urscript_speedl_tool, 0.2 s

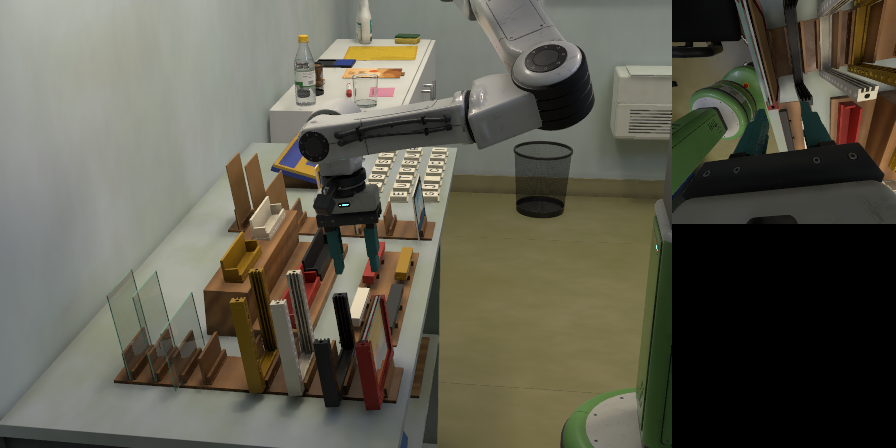R 17 600 1358, 12 99 -2, -98 13 17, 46. Base. Camera 778, -1 37 93, 100 3 0

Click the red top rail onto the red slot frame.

speedl(in_tool([-0.226, 0.052, 0.050, -0.08, 0.00, 0.00]), a=5)
rq_move(131)
set_base([0.000, 0.000, 0.00])
